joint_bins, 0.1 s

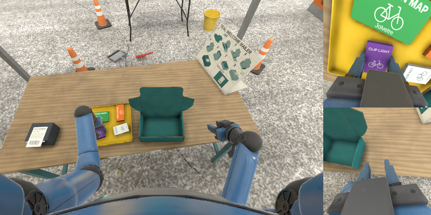R joints 23 -18 130 28 -79 -40, 434 -253 993, 63 23 -74, 34 -94 0, 38. L joints 21 12 77 0 -87 1, 484 369 818, 3 1 -100, 36 -93 0, 57. Torso joints 768. Base. Head 0 57. Camera 100 0 1680, 54 0 -84, 0 -100 0

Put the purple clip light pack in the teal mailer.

129 128 128 128 128 128 102 123 124 145 128 117 129 143 128 128 128 128 128 128
